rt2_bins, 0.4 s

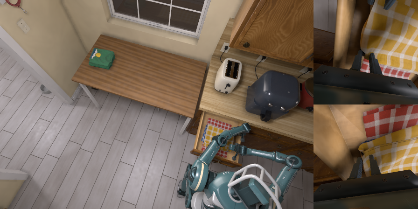R 417 -78 776, 28 6 -96, -8 100 3, 21. L 536 -67 774, -6 8 -99, -9 99 9, 21. Base. Camera -89 476 2278, 40 13 -91, 35 -94 2

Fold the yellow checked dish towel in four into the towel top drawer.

0 127 126 128 125 127 128 205 127 120 127 124 125 128 207 128 128 128
